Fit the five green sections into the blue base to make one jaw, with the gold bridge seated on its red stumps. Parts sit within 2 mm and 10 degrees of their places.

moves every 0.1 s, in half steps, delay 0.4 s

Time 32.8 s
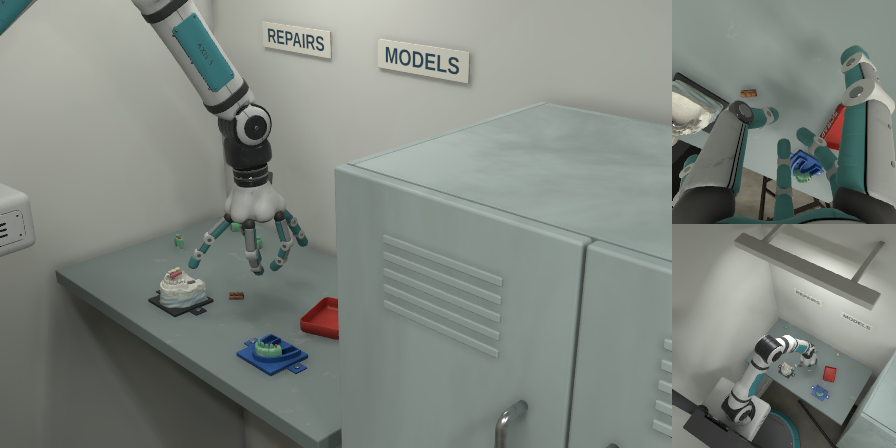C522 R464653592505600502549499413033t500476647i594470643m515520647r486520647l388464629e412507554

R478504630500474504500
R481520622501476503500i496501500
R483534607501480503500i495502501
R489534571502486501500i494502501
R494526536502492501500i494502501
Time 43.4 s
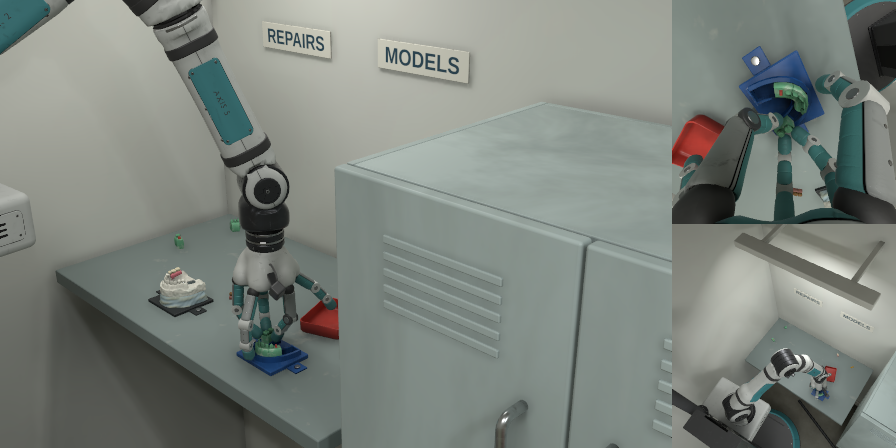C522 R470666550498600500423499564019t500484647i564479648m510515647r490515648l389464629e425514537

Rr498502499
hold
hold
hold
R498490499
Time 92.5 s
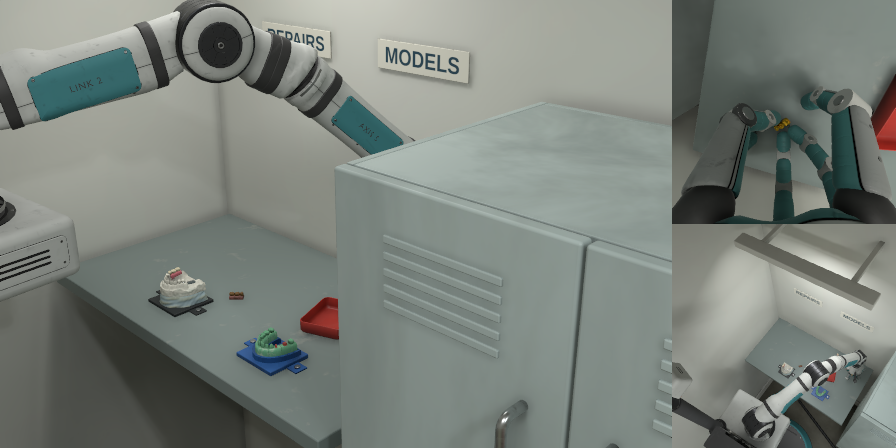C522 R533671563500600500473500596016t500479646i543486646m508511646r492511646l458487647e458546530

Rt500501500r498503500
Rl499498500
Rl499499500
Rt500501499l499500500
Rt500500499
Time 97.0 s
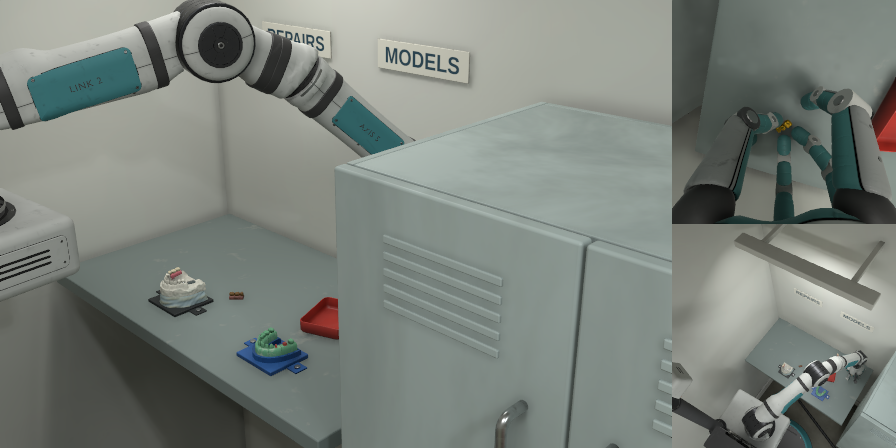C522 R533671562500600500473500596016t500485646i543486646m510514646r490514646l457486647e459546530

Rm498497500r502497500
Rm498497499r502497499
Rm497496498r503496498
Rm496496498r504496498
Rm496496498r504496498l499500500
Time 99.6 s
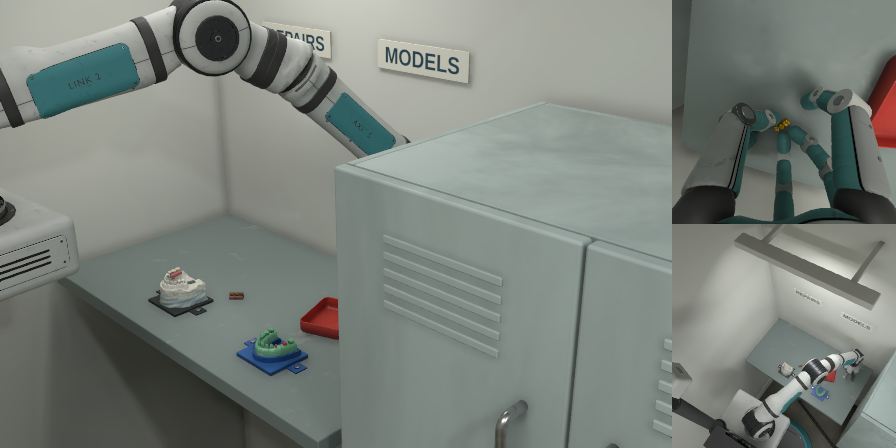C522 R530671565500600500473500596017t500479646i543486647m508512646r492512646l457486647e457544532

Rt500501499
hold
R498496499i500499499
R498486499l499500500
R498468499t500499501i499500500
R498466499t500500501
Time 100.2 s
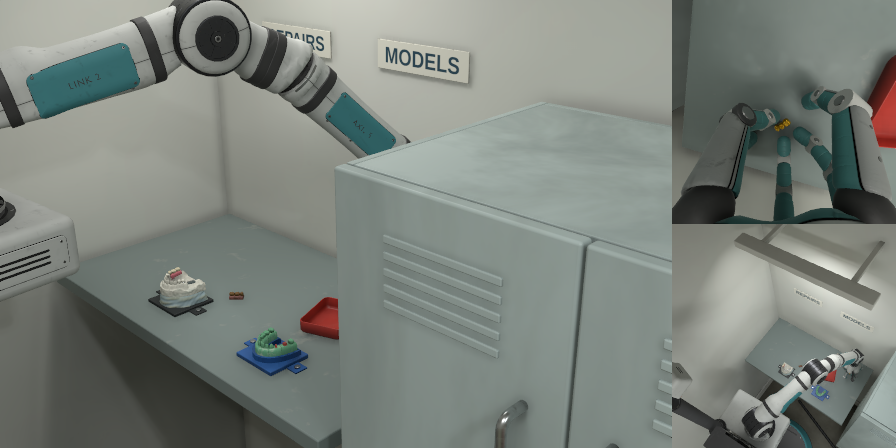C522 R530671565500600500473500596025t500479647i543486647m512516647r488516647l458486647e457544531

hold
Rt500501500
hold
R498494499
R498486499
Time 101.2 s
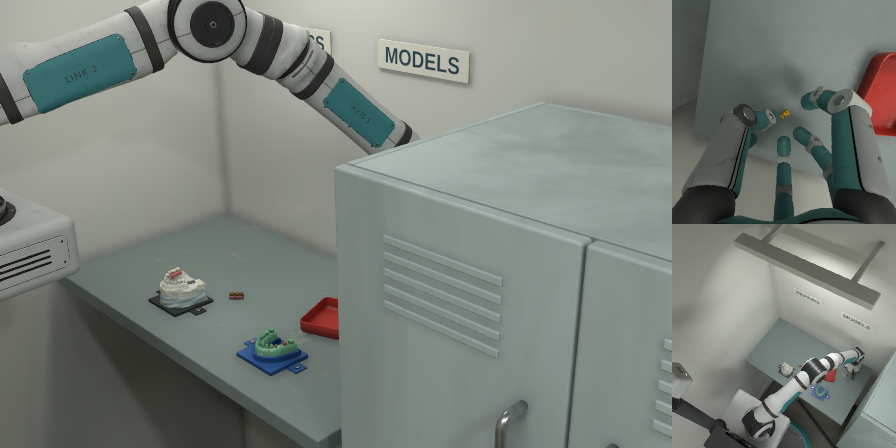C522 R530664565500600500473500596025t500479647i543486647m512516647r488516647l457486647e456540531

hold
hold
hold
hold
hold
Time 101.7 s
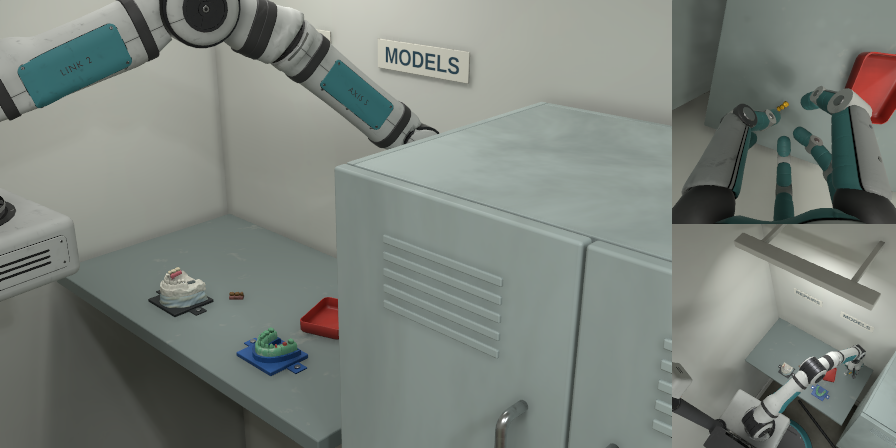C522 R530657566500600500473500596025t500479647i543486647m512516647r488516647l457486647e454535530

Rt500497501i504499501m502503501r498503501l497499501
Rt500480506i516495502m512516506r488516506l484495502
Rt500455506i541487500m525535506r475535506l459487500
Rt500444501i554482491m535549500r467546501l445482491
Rt500457496i548484485m526536497r470542495l452484485
Rt500473494i534489482m517523495
Rt500485495m510513495r490514495l486495490
Ri510497492l489497491
Rt500495498
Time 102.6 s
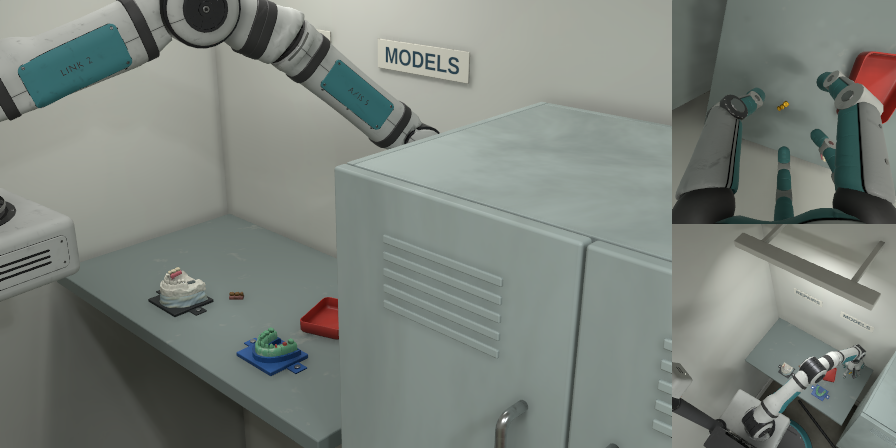C522 R530657566500600500473500596098t500440654i578475649m533545654r467545654l422475649e454535530

Rt500499499
Rt500509500m498498500r502497500l498499498
R499498497t500513500m496494500r504494500
Rt500513500m494492500r506492500
Rt500509500m494491500r506492500
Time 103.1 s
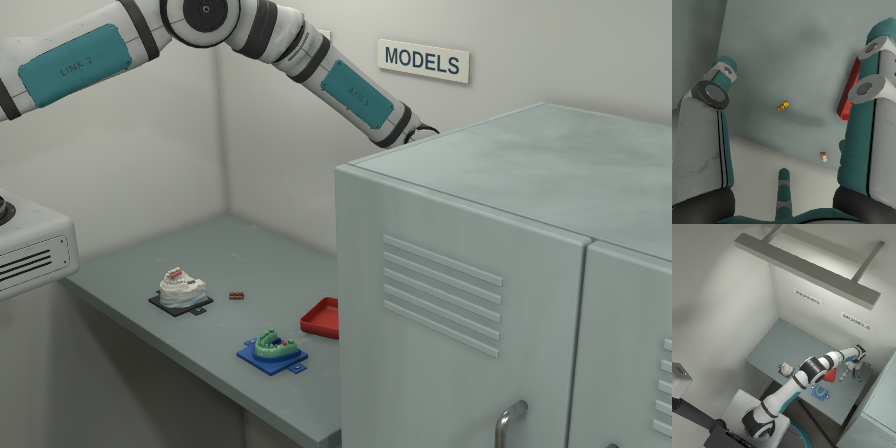C522 R530657566500600500473500596158t500410647i612464630m552571647r448572647l389464631e454535530

Rt500506500m494492499r506492499
Rt500504500m494492500r506492500
Rt500504500m494492500r506492500
Rt500505500m494491500r506491500
Rt500506500m493491500r506491500
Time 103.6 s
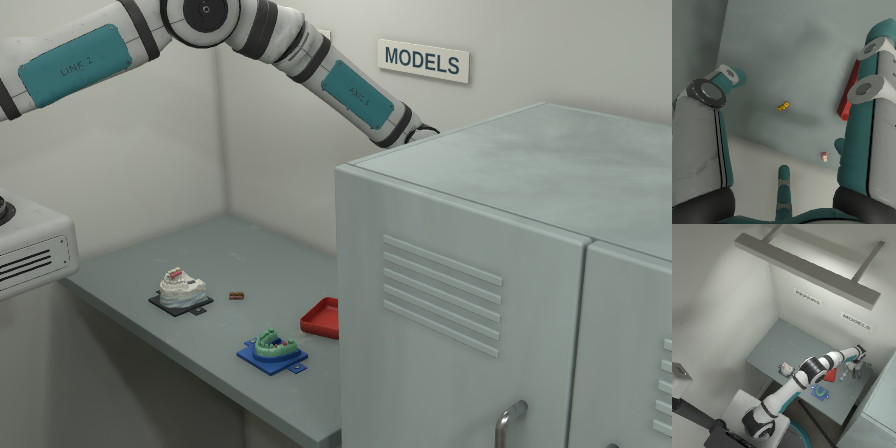C522 R530657565500600500473500596139t500425647i611464631m546564647r454564647l388463629e454535530

Rt500507500m493491500r506491500
Rt500508500m493491500r506491500
Rt500508500m493491500r507491500
Rt500508500m493490500r507491500
Rt500507500m493490497r507490498
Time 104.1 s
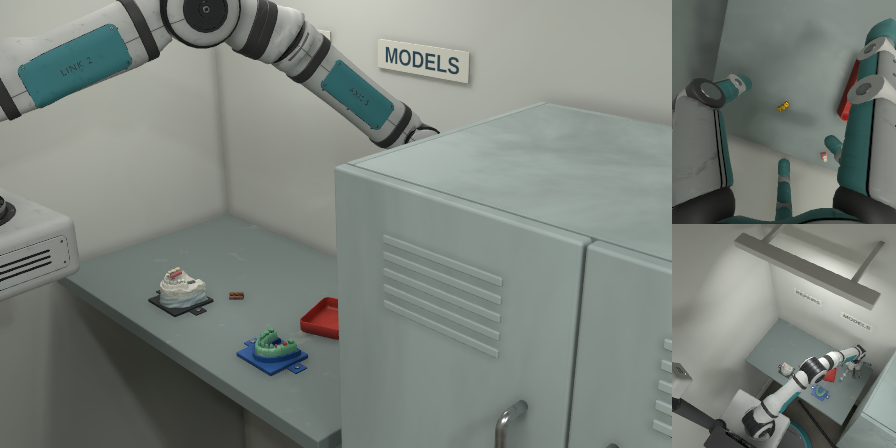C522 R530657565500600500473500596114t500432647i611464631m537551647r463552647l388463629e454535530

Rt500508500m493490493r507490494
Rt500509500m493490489r507490490
Rt500511499m494491489r506491489
Rt500511495m494492492r506492491
Rt500512491m494492496r506492495
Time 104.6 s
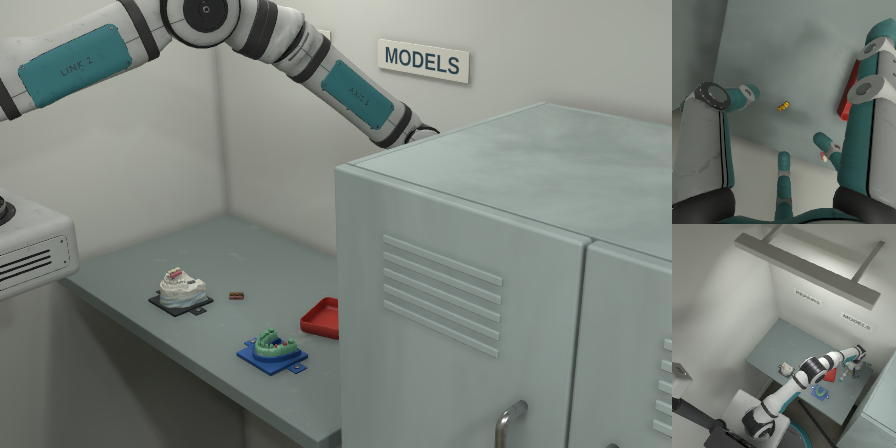C522 R530657565500600500473500596084t500444647i611464631m527538646r472539647l388463629e454535530

Rt500511488m494492498r507491497
Rt500511490m494491499r506492499
Rt500510494m497496499r503496499
Rt500508498m497496500r503496500
Rt500506499r502497500
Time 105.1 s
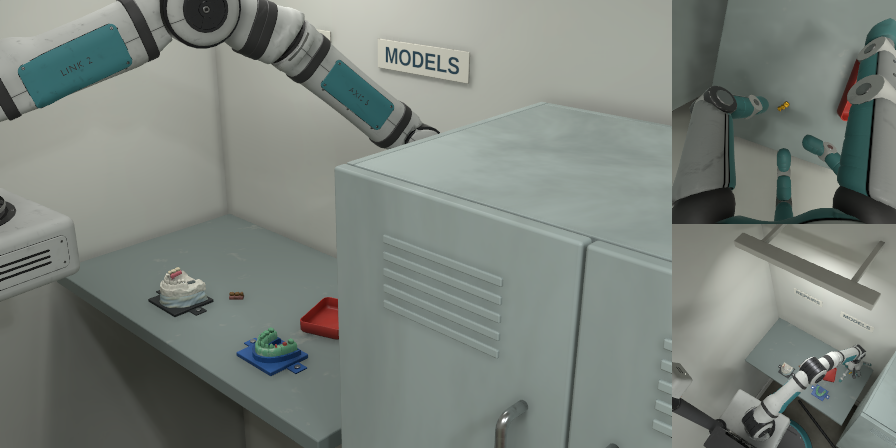C522 R530657565500600500473500596051t500460642i611464631m517524633r482525634l388463629e454535530

Rt500505500r502497500
Rt500505500
Rt500505500
Rt500501500
Rt500503498i500500499m498497498r502497498l502501502
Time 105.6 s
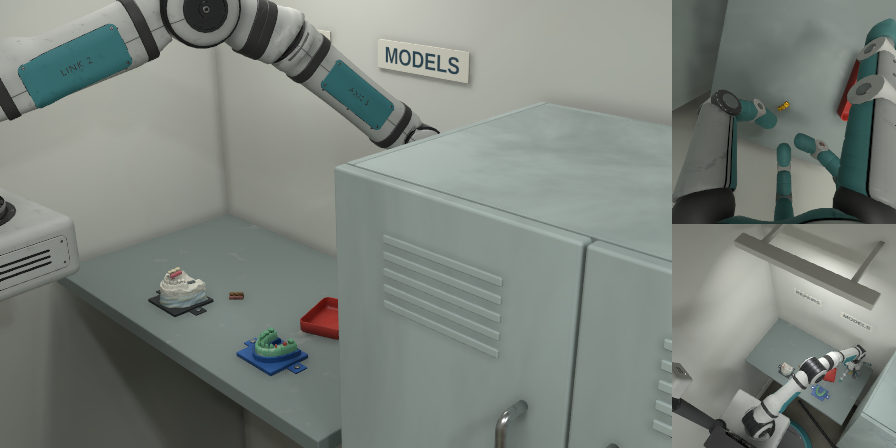C522 R530657565500600500473500596028t500474633i611464631m512516633r488516633l388463629e454535530

Rt500501500i502500498m500499500r500500501l499500500
R500498500t500502499i502500498m499499499r501499499l500500501
R504500500t500504498i500500499m498497498r502497498l504501504
R506504501t500501501i502499498m501501501r499501501l500499500
R504506500l499500499
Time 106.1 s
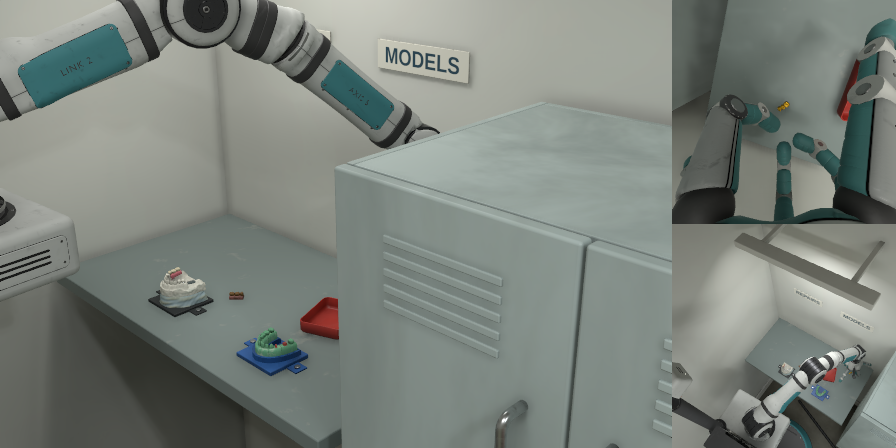C522 R530657565500600500473500596022t500479632i611464631m511515632r489514632l388464629e454535530

R503506499500500500500i505498495
R501510498i504499496r499501500
R500512500
R498514499i502499498l498499498
R498514499
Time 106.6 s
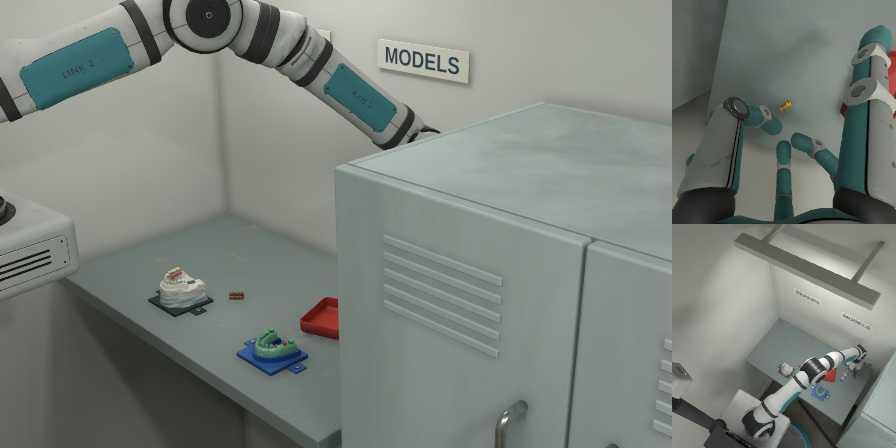C522 R531658566500600500473500596019t500482632i609465633m510514632r490514633l388464630e455537530

R498514499
R498514499i504499496l500500499
R498514499
R498510499
R498506499
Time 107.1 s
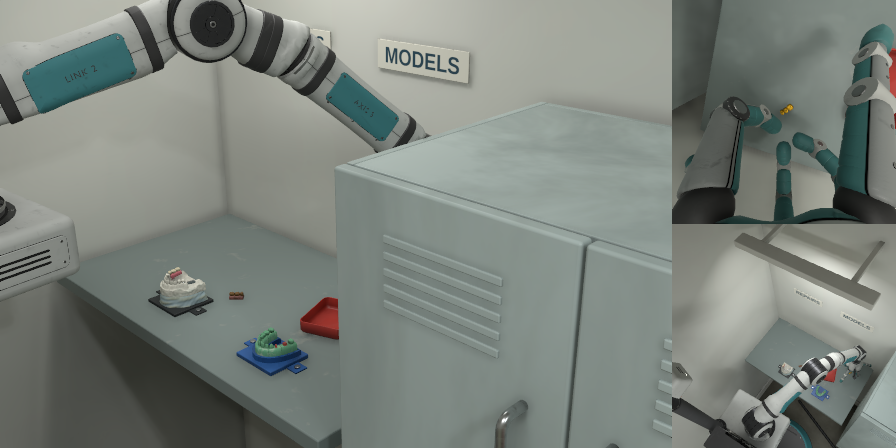C522 R532662566500600500473500596020t500482633i608465633m511515633r489515632l388464630e456540531

R498506499l499500500
Rl500500501
R498502499l500500501
hold
hold
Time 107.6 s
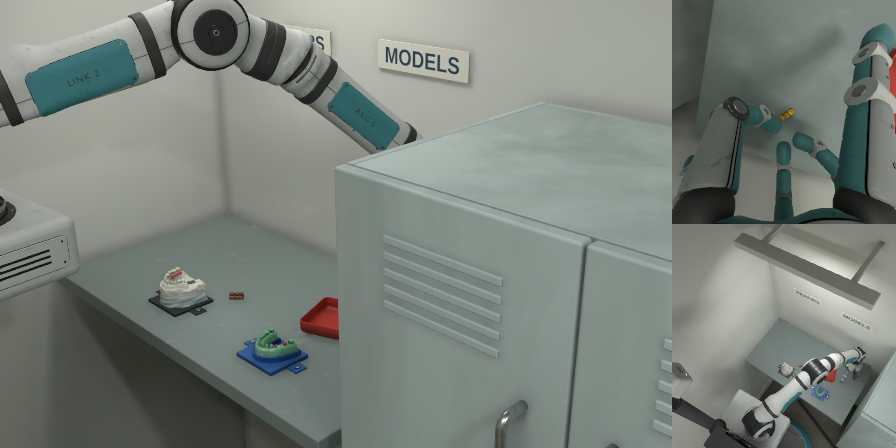C522 R532666566500600500473500596020t500482633i609465633m511515633r489515632l388464629e457543531

hold
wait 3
R492500495500496500500
R486504492500494500500
R488514493500494500500
R495522497
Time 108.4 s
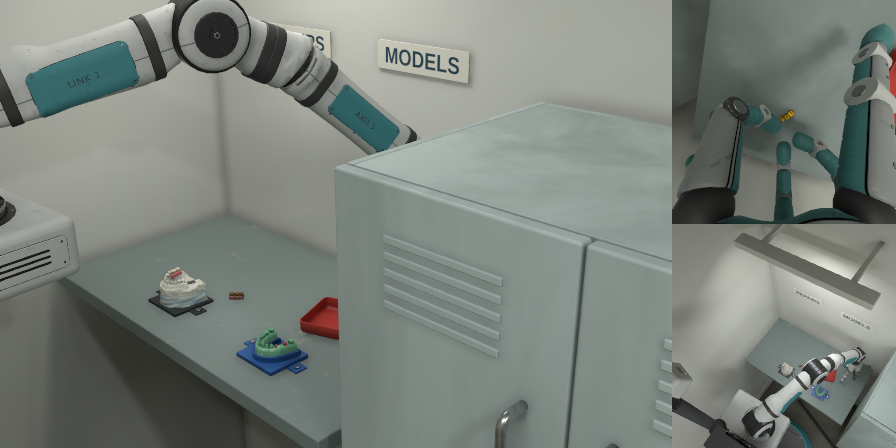C522 R532667566500600500473500596020t500482633i609465633m511515633r489515632l388464630e457543531

R498528499
R498526499
R498518499
R498510499
hold
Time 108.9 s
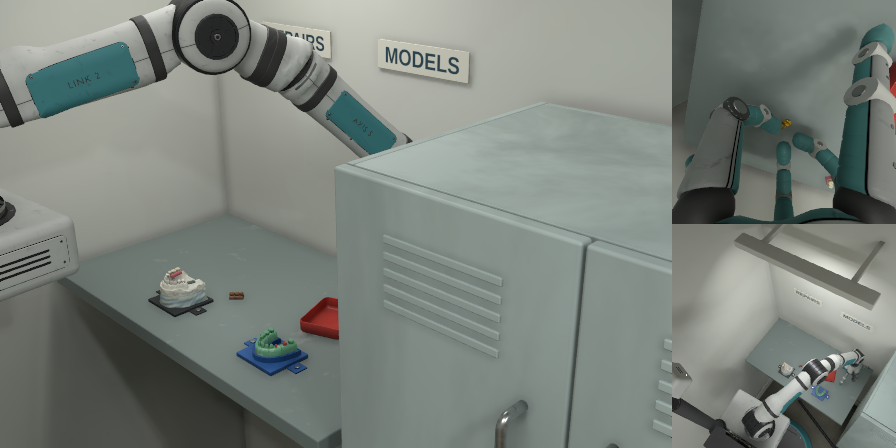C522 R530671565500600500469500595020t500482633i609465633m511515633r489515632l388464630e457544531

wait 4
Rt500504500m498497500r502498501
Rt500505500m497496500r503497501
Rt500505500r503496500
Rt500505500m496496500r503496500
Rt500505500m497496500r503495500
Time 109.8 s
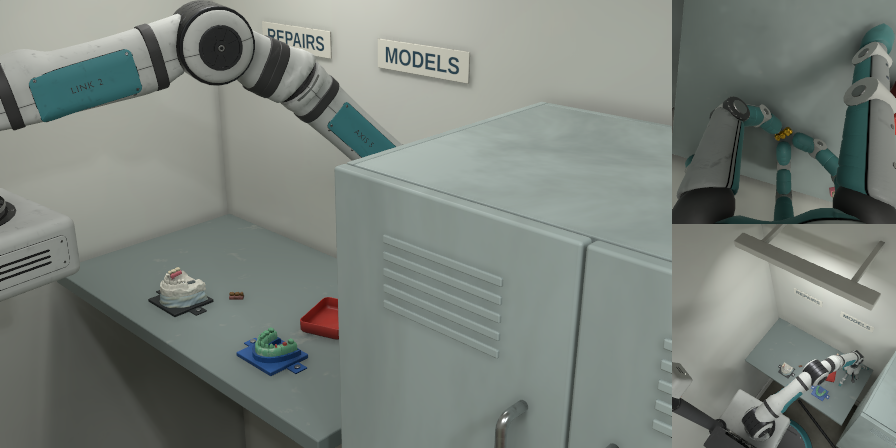C522 R530675565500600500469500595019t500482633i609465633m511514633r489514632l388464630e458547532

Rt500505500m497496500r503496500
Rt500500499m500500499r503495499
Rt500503497m498498497r502498497
Rt500504496i501500499m497496496r502497496l502501502
Ri498500502m497497497r502499497l505501504
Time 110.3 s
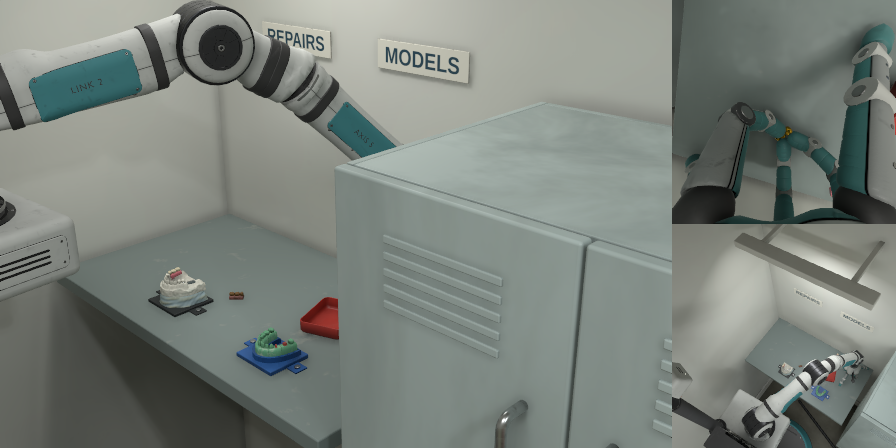C522 R530674565500600500469500595007t500489634i609465633m507510634r493510634l388464630e458547531

R498494499i497501503l506502505
R498484499i497501502m498496498l506502505
R493466496500508500500i497501502r502498498l506502504
R484444492500522500500l506502504
R471430486498544499500
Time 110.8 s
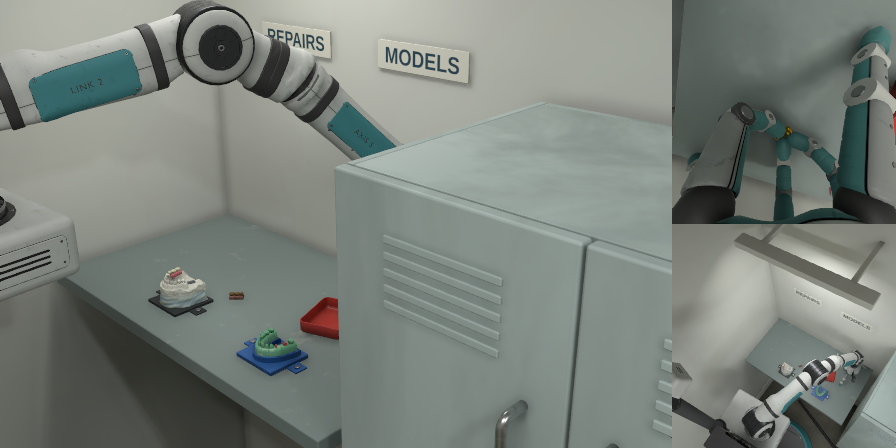C522 R530674565500600500469500595007t500489633i607465635m507510633r493509633l393465634e458547531

R454426479498570499500i503499498m499496497l505502503
R441438473498590499500l505502503
R436460470498598499500
R435480469497602501500
R435492469498602499500
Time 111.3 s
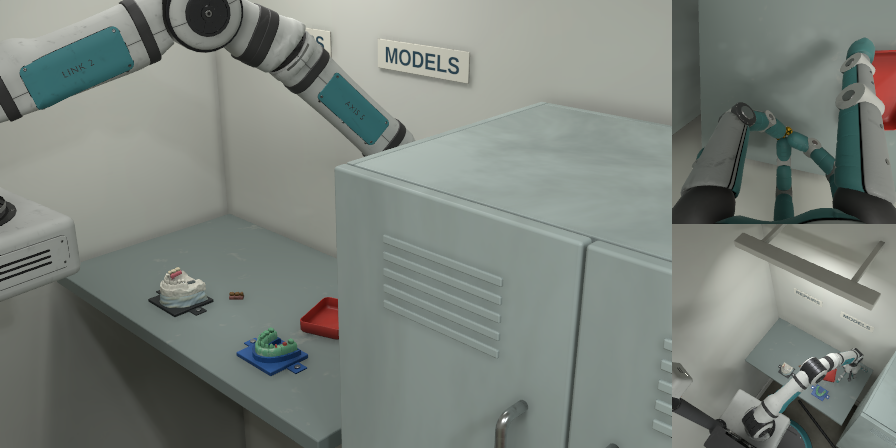C522 R524660562501600499502501600007t500489633i600468640m507510634r493509633l400468639e453531529

R435498469499602497500
R436500470499600497500
R438498471498598499500
R438498471497598498500
R436498470498598496500
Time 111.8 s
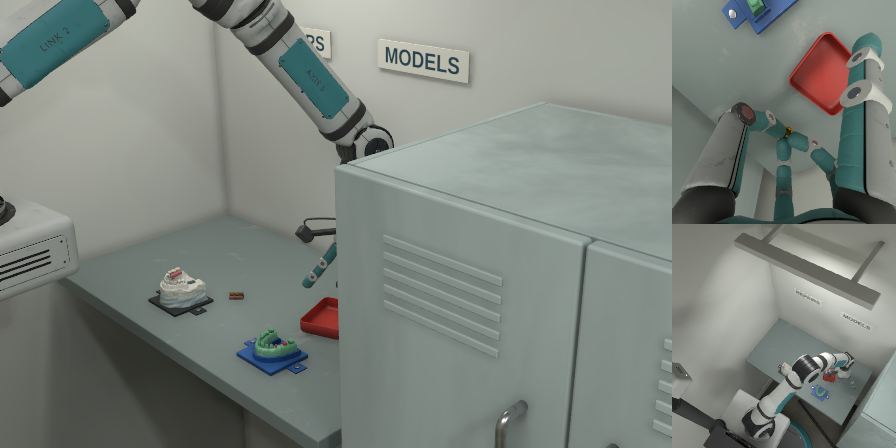C522 R509655555501600497576501565007t500489633i603467638m507510633r493509633l404469641e446518527

R438498471499598494500
R438498471499598494500
R438500471499596497500m499495497
R443504471499592497500
R452516475498576496500
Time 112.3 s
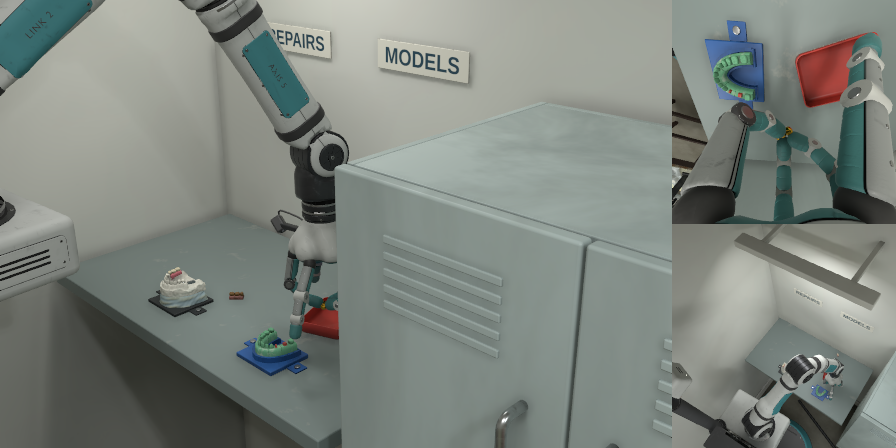C522 R492655547501600495598498479007t500489633i603467637m507510633r493509633l404469641e439509524

R464528482498554496500
R480536490499530497500
R493536496
R497526498500502500500
R498512499
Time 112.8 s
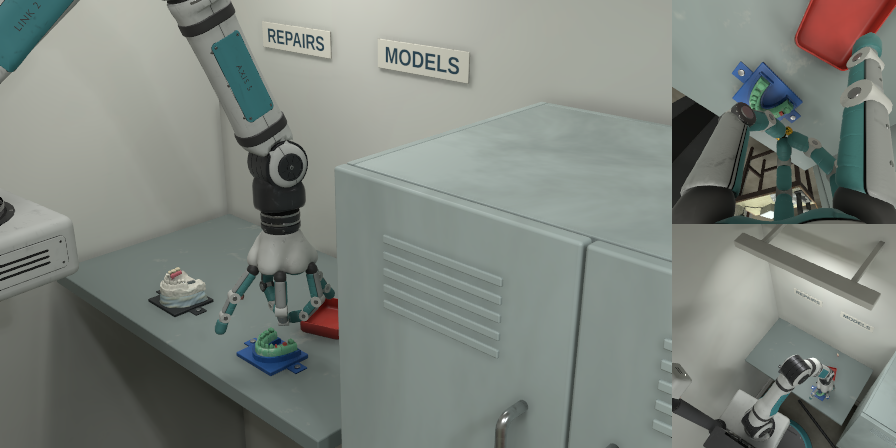C522 R477657540500600493553494415007t500489633i603466637m507510633r493509633l404469641e435504523

hold
hold
hold
hold
hold
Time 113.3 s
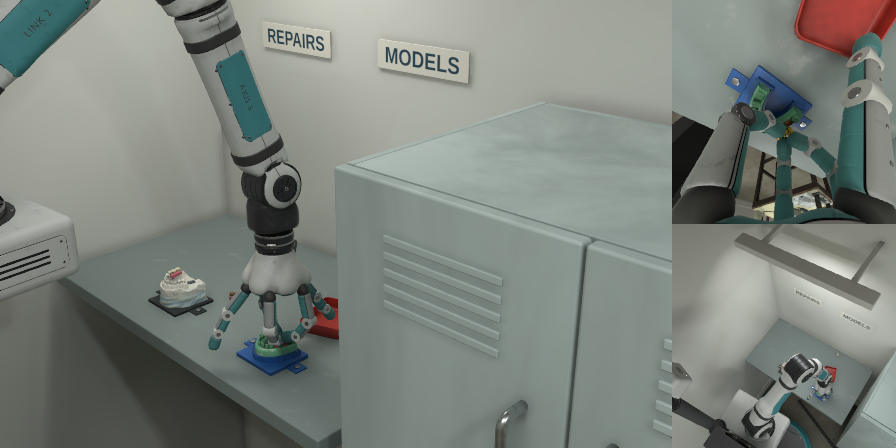C522 R475664539501600493545494411007t500489633i603466637m507510633r493509633l404469641e438508525

Rt500503498m500495497r501497498
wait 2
R499500497504500498500
R502500497506498494500
R500500496506496494500
R499504497505496496500
R500508500
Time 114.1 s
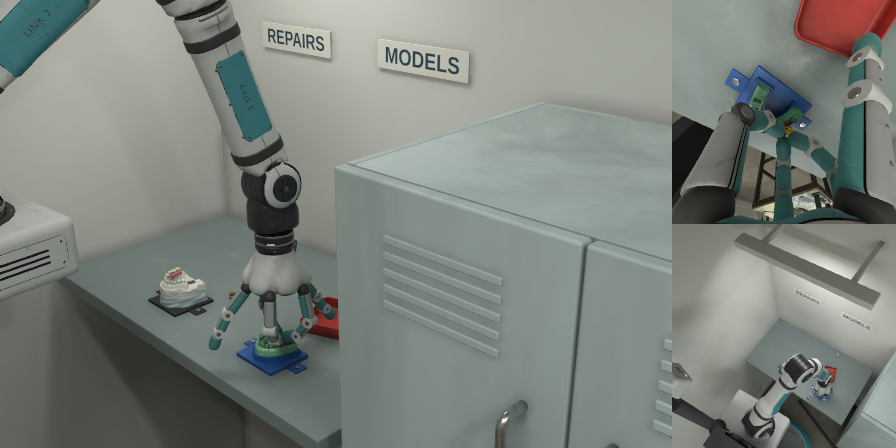C522 R476664539501600493545494411007t500489633i603466637m508510633r493509633l404469641e438508525

R498510499501500498500
R498508499
R498508499
hold
R499504497
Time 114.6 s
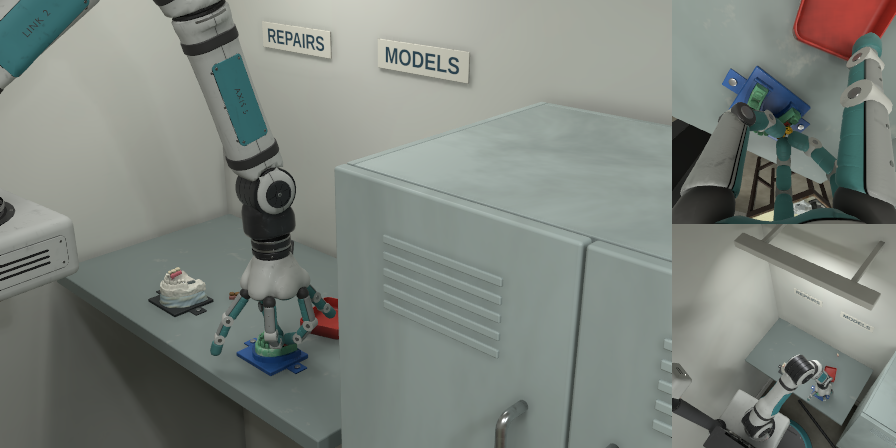C522 R476666539504600497547496412007t500489633i603466637m508510633r493509633l404469641e439509524

hold
hold
hold
hold
hold
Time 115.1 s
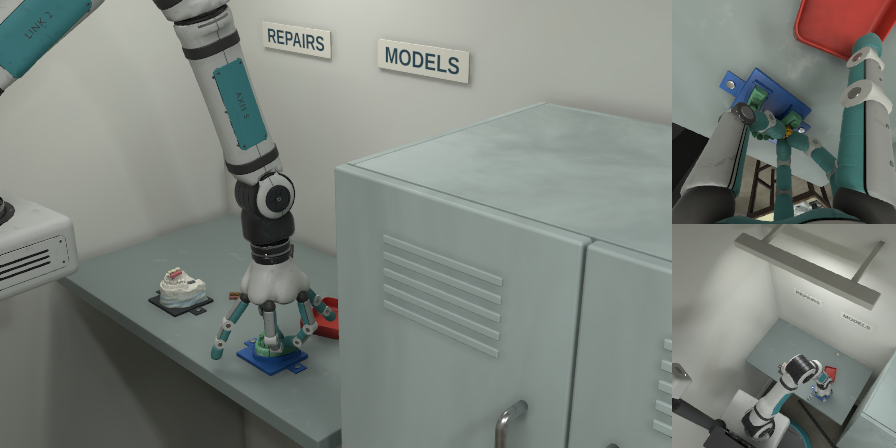C522 R476667539505600498547496412006t500489632i603466637m508509632r493509633l404469641e440509524

R498496499
R498488499m499497499r502497497
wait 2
Rt500502499m499498499r501497498l499499500
Ri501499499l498499499
Ri502499498l497499498
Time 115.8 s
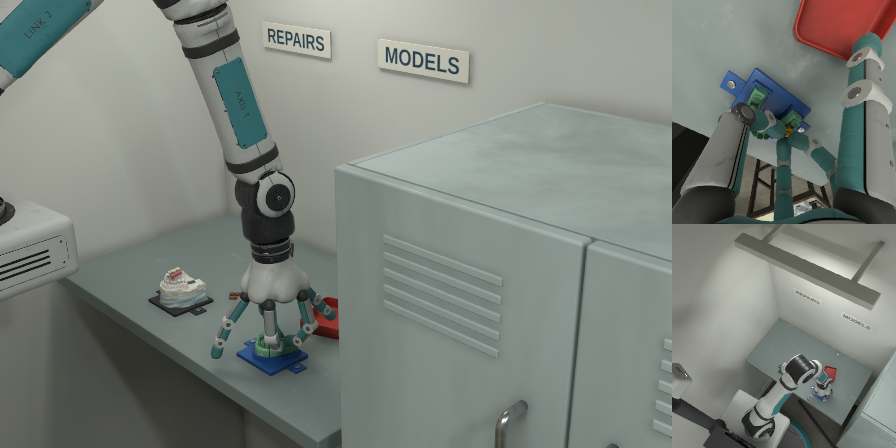C522 R476666539505600498547496412006t500489633i603466637m508509633r493509633l404469641e439509524

Rl497499498
hold
hold
R498498499496502500500
R501498498494504499500
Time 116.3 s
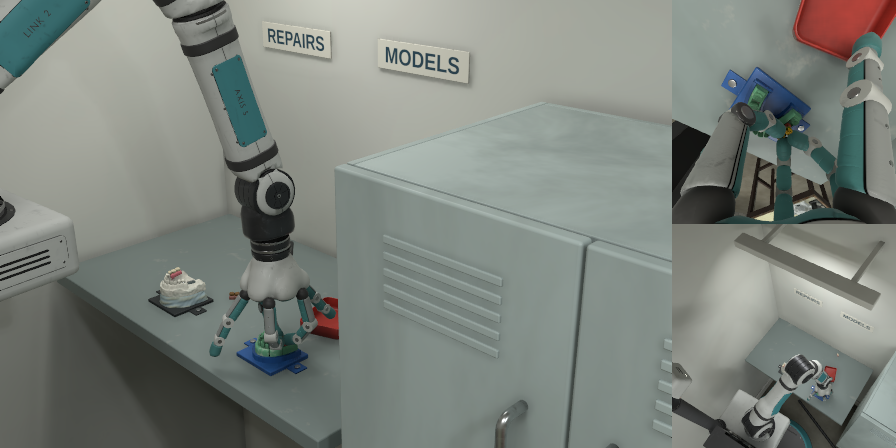C522 R476665539505600498547496412006t500489633i603466637m508509633r493509633l402468641e439508524

R501500498492504497500
R501502498494502499500
R498506499
R498508499
hold
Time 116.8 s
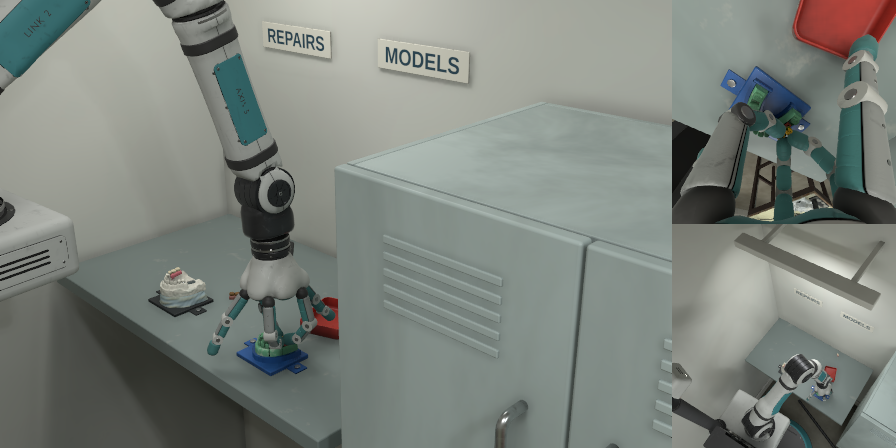C522 R476665539505600495545493411006t500489633i602467639m508509633r493509633l400467639e438508525

R498504499m498498498r501497497
Rr501496497l501500500
Rt500503499i503499498l502501501
Ri502500498l503501502
Rm498497498l503501502
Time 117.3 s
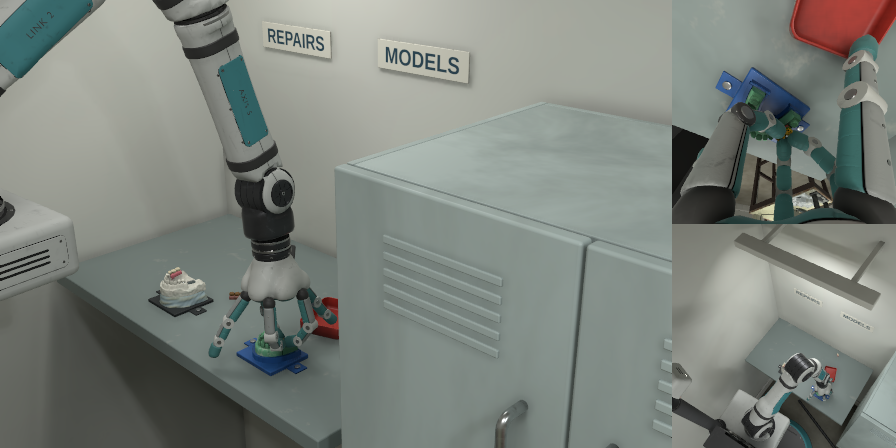C522 R476667539506600492545490411006t500489632i602467639m508509633r493509633l400467639e439510526

Ri501500499
R498502496
hold
hold
R498494496
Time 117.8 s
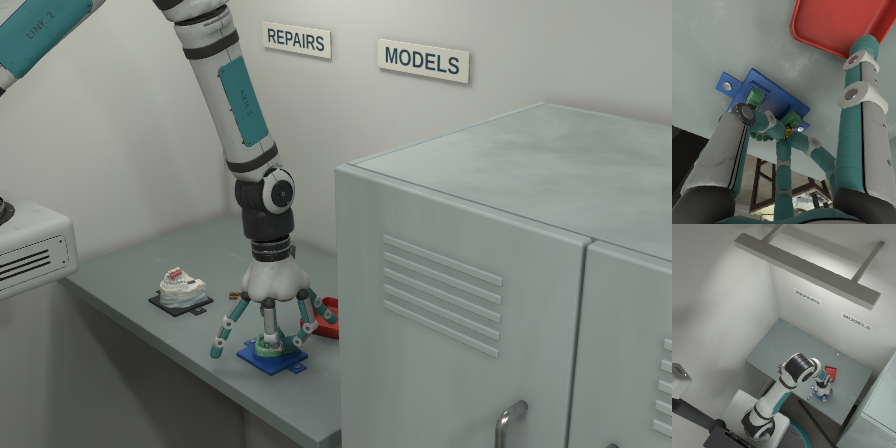C522 R476667539506600492545490411006t500490632i601467639m507509633r493509632l402468641e439510526

R498488496
R498490499
R498494499
hold
hold
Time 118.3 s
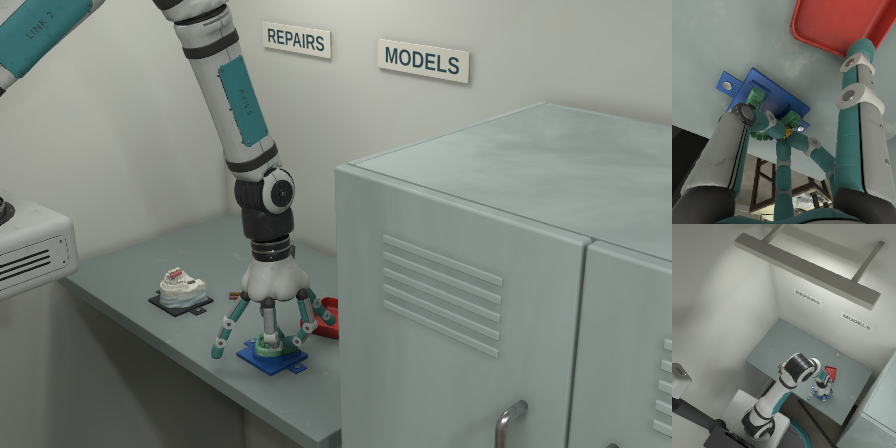C522 R476666539506600492545490411006t500490633i600468640m507509633r493509632l403469641e439509526

hold
R500498500504498498500
R500500500507498497500
R499502497507498497500
R499504497506498499500
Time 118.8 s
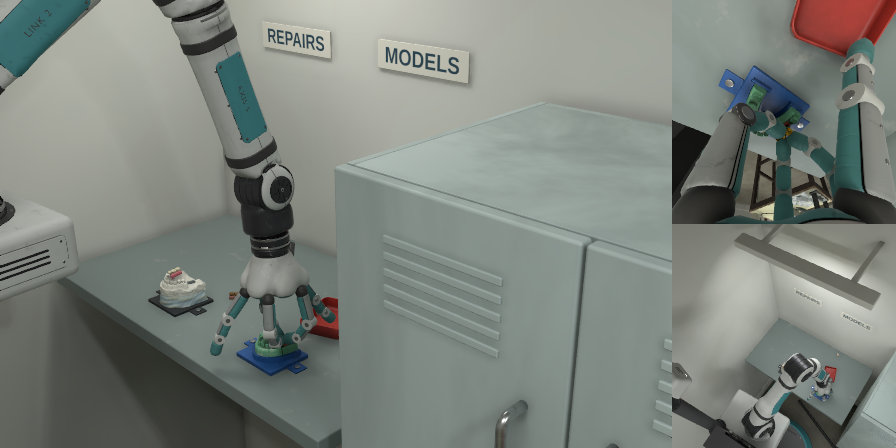C522 R476665539506600492545490411006t500490633i600468640m507509633r493509633l403469641e438509526

R499506497
R499508497
R498506499
R498504499
hold
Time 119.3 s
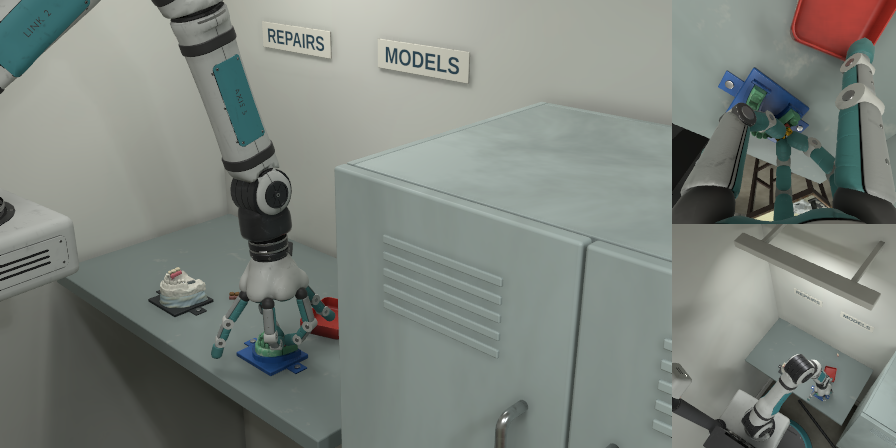C522 R476666539508600497546494411006t500490633i600468640m507509633r493509633l403469641e438508525

hold
hold
hold
hold
hold
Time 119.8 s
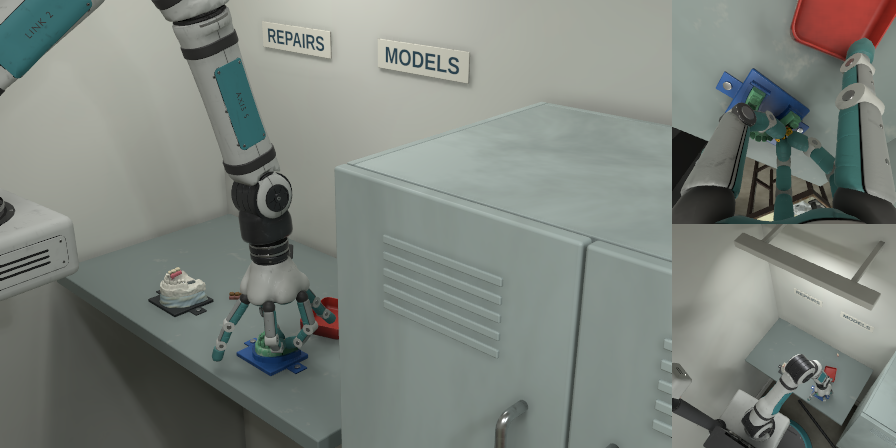C522 R476667539508600497546494411006t500490632i600468640m507510634r493509632l403469641e439509525

R497500498
hold
hold
R495500497
hold
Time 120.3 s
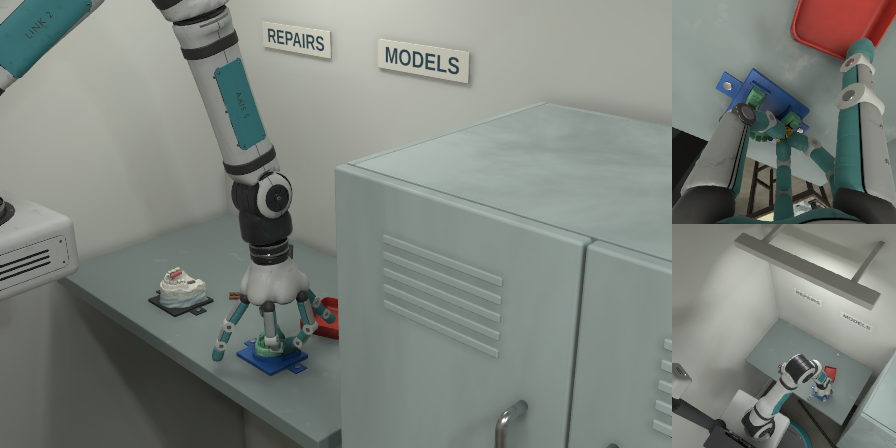C522 R476667539508600497546494411006t500490632i600468640m507510634r493509632l403469641e439509525

Rt500502499m498496496r502498498l501500501
hold
hold
hold
hold
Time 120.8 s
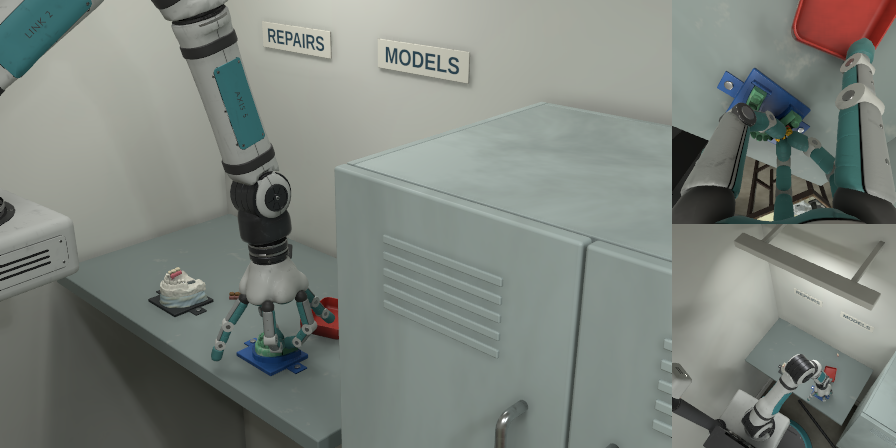C522 R476667539508600497546494411006t500490633i600468640m507510634r493509632l404469641e439509525

hold
R497498498
hold
R498496499r501498499l499500499
hold
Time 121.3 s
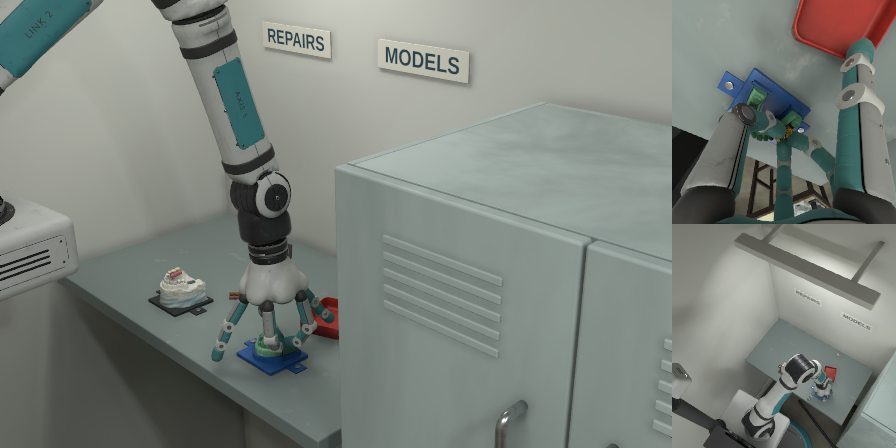C522 R476667539508600497546494411006t500490633i600468640m507509633r494509632l404469642e439509525

R501496498
R499496497l501500500
hold
hold
hold
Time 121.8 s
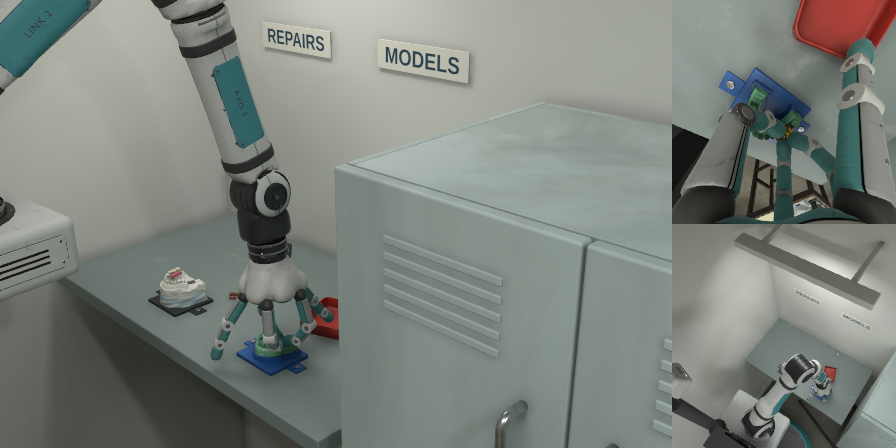C522 R476666539508600497546494411006t500489633i600468640m507509633r493509632l404469642e439509525

hold
R500498500503504502500
R500498500505508503500
R499500497505508503500
R499500497505508503500
R499498497503506502500
hold
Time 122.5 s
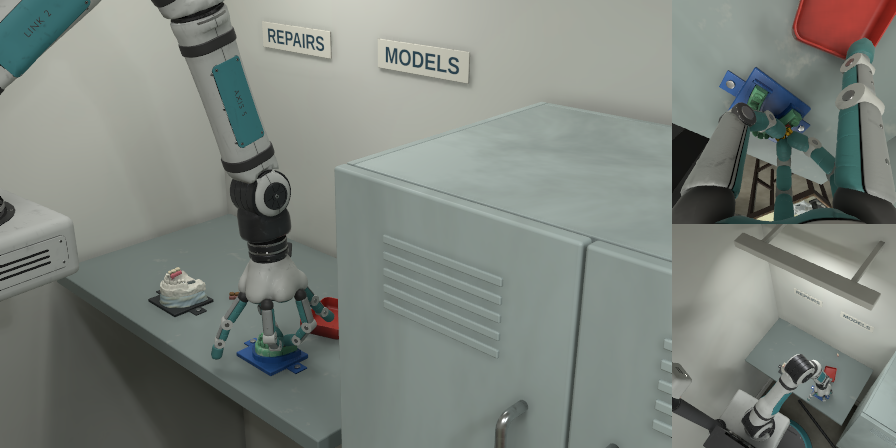C522 R476666539507600498545495411006t500489633i600468640m507509633r493509632l405469642e439508524

R498498499
hold
hold
Rt500503498m498497498
hold
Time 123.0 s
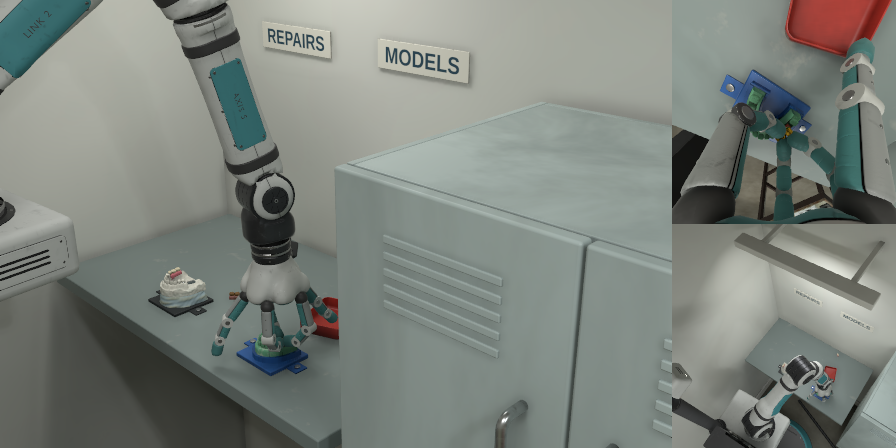C522 R476666539505600501540499408006t500489633i600468640m507509633r493509632l405469642e439509523

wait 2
R498500499
R498502499
hold
R499500497
R499500497
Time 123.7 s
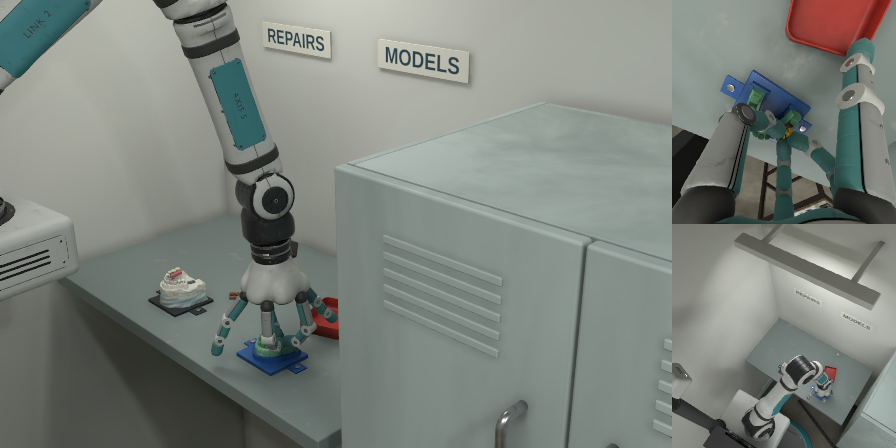C522 R476666539505600501540499408006t500490633i600468640m507509633r493509632l405469642e439509523

hold
R499500497
hold
R498502499
hold
hold
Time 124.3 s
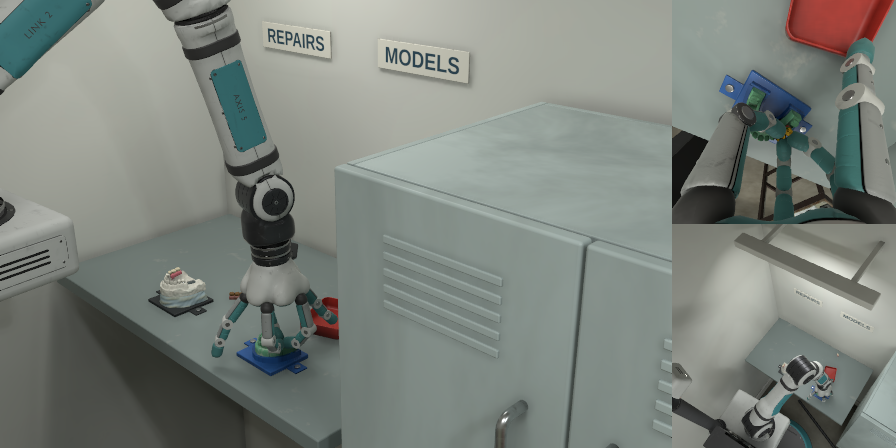C522 R476667539505600501540499408006t500490633i600468640m507509633r493509632l405469642e440509523

hold
hold
hold
Rt500504497m498498499r500497499
hold
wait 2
